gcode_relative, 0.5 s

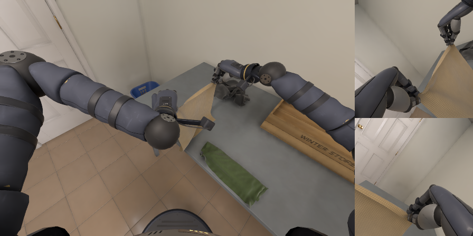R 648 -164 253, 39 31 -87, 68 54 50, 0, tips 14 38 125, 22 48 125, 3 50 126, -13 47 122, -27 49 109. L 474 22 254, 47 2 -88, -88 -2 -47, 0, tips 14 -37 125, 18 -51 126, 4 -48 126, -12 -47 122, -28 -49 110. Base. Head 0 50. Camera 128 0 614, 64 0 -77, 0 -100 0

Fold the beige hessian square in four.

T1 G91 G1 X45.0 Y44.6 Z-56.4
T2 G91 G1 X44.4 Y44.3 Z-56.7
